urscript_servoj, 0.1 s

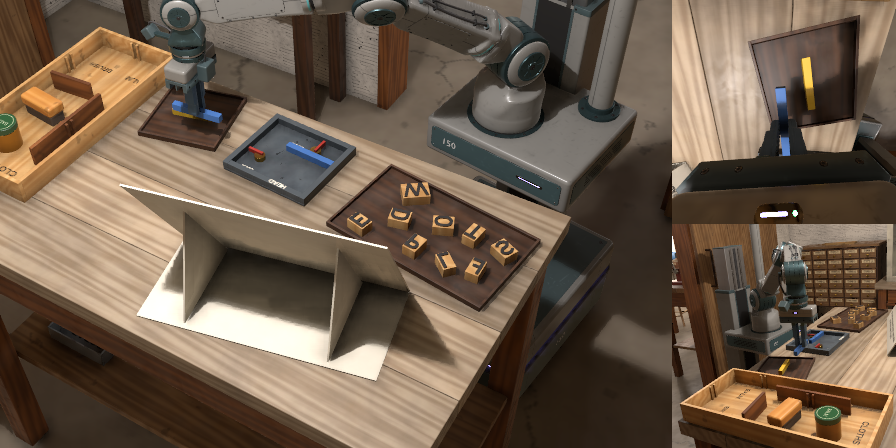R joints 22 50 -38 56 29 82 23, 569 -406 81, 1 0 -100, -97 -25 -1, 12. Torso joints 371. Camera 1511 743 1224, -54 -45 -71, -63 77 -2
servoj([0.3849, 0.8744, -0.6545, 0.9739, 0.5000, 1.4232, 0.3947])
rq_move(228)
set_torso([0.371])

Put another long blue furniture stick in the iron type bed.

servoj([0.2105, 0.7318, -0.6895, 1.2380, 0.4558, 1.3268, 0.4813])
rq_move(255)
